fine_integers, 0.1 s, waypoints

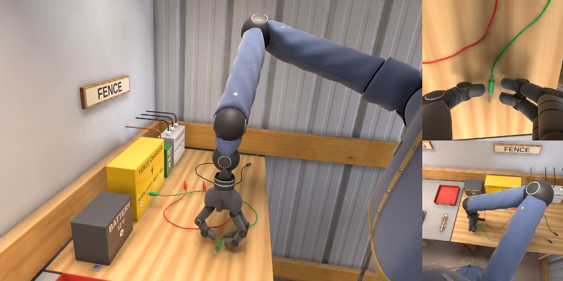R 550 61 24, -4 6 -100, -99 -15 3, 26, tips 0 -25 159, 15 24 160, -15 24 160. Base. Camera 307 709 595, 39 -86 -34, -90 -43 5
54989,6139,2428,-23584,20359,1057,2626,0,-2503,15875,1517,2375,15981,-1517,2371,15996,0,0,0

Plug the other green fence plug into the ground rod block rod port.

55084,6006,1332,-23478,20430,1054,2609,0,-2563,15902,1517,2395,15996,-1517,2361,16004,20,4,7
